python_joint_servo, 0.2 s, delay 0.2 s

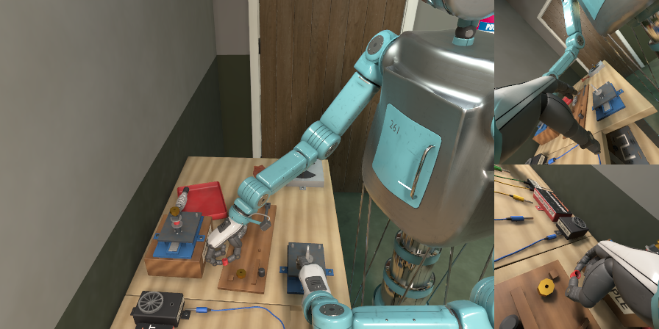R joints 34 6 -38 62 9 -49 36, 558 -81 40, -1 14 -99, 100 4 0, 4, tips 18 32 107, 18 59 109, 7 44 68. L joints 29 32 -34 76 104 -77 -89, 403 138 131, -6 -44 -90, 11 89 -44, 96, tips 15 12 123, 24 -105 124, 6 -106 125. Torso joints 431. Base. Camera 657 649 825, -20 -82 -53, -97 25 -3
right.servo_j([0.585, 0.099, -0.661, 1.084, 0.153, -0.860, 0.622])
right.gripper.move(0.004)
right.move_thumb(0.018, 0.032, 0.107)
right.move_index(0.018, 0.059, 0.109)
right.move_middle(0.007, 0.044, 0.068)
left.servo_j([0.506, 0.563, -0.590, 1.327, 1.815, -1.350, -1.553])
left.gripper.move(0.096)
left.move_thumb(0.015, 0.012, 0.123)
left.move_index(0.024, -0.105, 0.124)
left.move_middle(0.006, -0.106, 0.125)
torso.move(0.431)
base.move(0.000, 0.000, 0.000)

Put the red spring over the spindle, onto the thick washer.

right.servo_j([0.547, 0.116, -0.661, 1.168, 0.121, -0.885, 0.646])
right.gripper.move(0.001)
right.move_thumb(0.017, 0.034, 0.105)
right.move_index(0.019, 0.054, 0.106)
right.move_middle(0.007, 0.045, 0.067)
left.servo_j([0.505, 0.564, -0.590, 1.330, 1.814, -1.348, -1.552])
left.move_index(0.023, -0.106, 0.124)
